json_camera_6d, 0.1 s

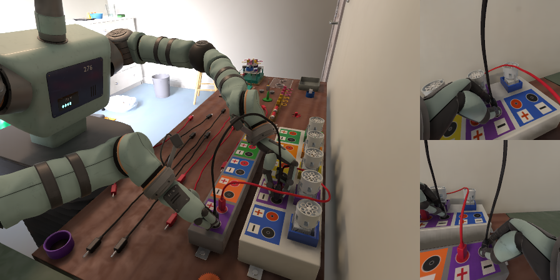R 6 155 484, 53 53 66, 50 43 -75, 0, tips 14 30 104, 14 48 105, 5 38 53. L 140 109 514, -16 98 -7, -95 -14 28, 0, tips 15 -30 104, 14 -48 106, 5 -38 52. Base. Camera 437, -1 -86 -51
{"right": {"position": [0.006, 0.155, 0.484], "rotation": [0.688, -0.725, 0.036, 0.497, 0.434, -0.751], "gripper": 0.000, "thumb": [0.014, 0.030, 0.104], "index": [0.014, 0.048, 0.105], "middle": [0.005, 0.038, 0.053]}, "left": {"position": [0.140, 0.109, 0.514], "rotation": [-0.268, -0.113, -0.957, -0.949, -0.138, 0.282], "gripper": 0.000, "thumb": [0.015, -0.030, 0.104], "index": [0.014, -0.048, 0.106], "middle": [0.005, -0.038, 0.052]}, "base": [0.000, 0.000, 0.000]}

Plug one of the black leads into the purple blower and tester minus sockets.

{"right": {"position": [0.007, 0.160, 0.488], "rotation": [0.693, -0.720, 0.038, 0.498, 0.440, -0.747], "gripper": 0.000, "thumb": [0.016, 0.064, 0.085], "index": [0.021, 0.015, 0.083], "middle": [0.005, 0.038, 0.053]}, "left": {"position": [0.140, 0.119, 0.519], "rotation": [-0.265, -0.107, -0.958, -0.949, -0.145, 0.279], "gripper": 0.000, "thumb": [0.018, -0.064, 0.085], "index": [0.021, -0.014, 0.083], "middle": [0.005, -0.038, 0.052]}, "base": [0.000, 0.000, 0.000]}
